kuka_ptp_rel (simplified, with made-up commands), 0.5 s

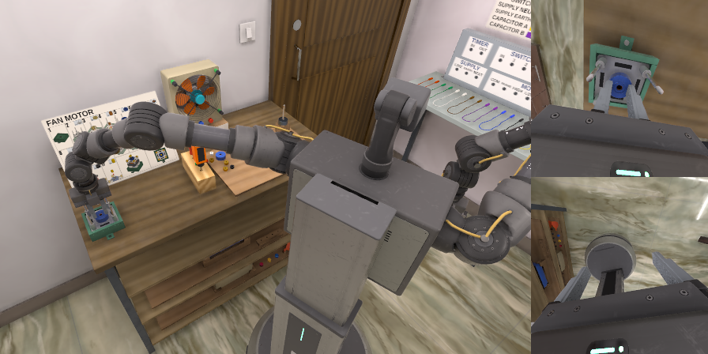R joints 127 15 -134 144 -43 0 -156, 343 -183 913, 0 1 -100, 0 -100 -1, 110. L joints 62 136 -136 61 -32 45 -80, -285 757 884, 0 1 -100, 93 -37 -1, 26. Torso joints 675. Base. Camera -587 -134 1762, 61 42 -67, 58 -81 2

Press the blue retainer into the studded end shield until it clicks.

R: PTP_REL {A1 -0.37, A2 0.87, A3 -0.51, A4 -0.23, A5 -0.06, A6 -0.21, A7 -1.15}
L: PTP_REL {A1 -6.03, A2 2.31, A3 4.49, A4 3.66, A5 -0.39, A6 1.24, A7 0.62}
